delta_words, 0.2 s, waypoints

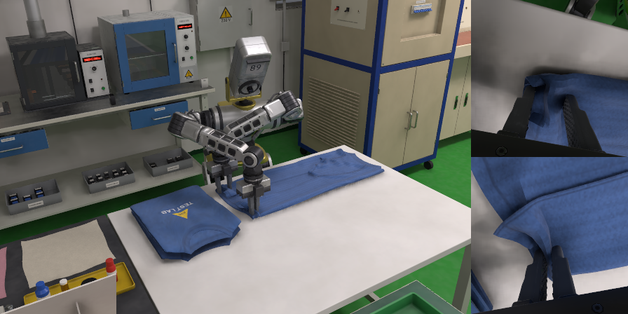R 36 838 1308, 0 100 -1, 88 0 47, 8. L -72 839 1471, 4 100 2, 87 -4 49, 34. Base. Camera 854, -1 43 90, 100 3 0

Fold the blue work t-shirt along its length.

R left 1 down 4 tipaway 0 close 1 L right 3 down 3 away 1 tipaway 1 close 3 B500500500
